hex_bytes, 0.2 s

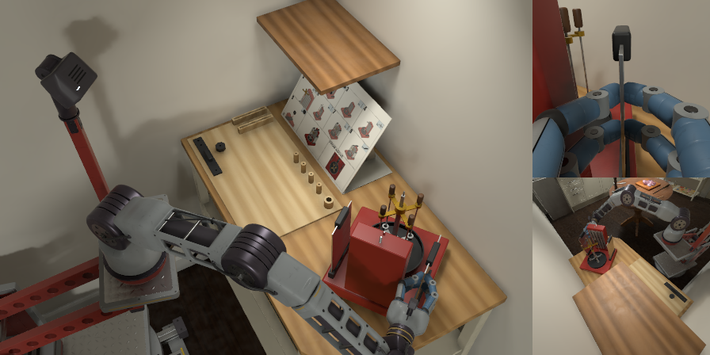R 317 1224 681, 46 10 88, 89 0 -46, 0, tips 18 -5 146, 18 7 146, -18 7 146, -18 -5 145. Base. Camera 1421, -4 77 64, 100 5 0

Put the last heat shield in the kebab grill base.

7EE80081B800800800FFF80179386C80086688C80087988B80077F88F800800800
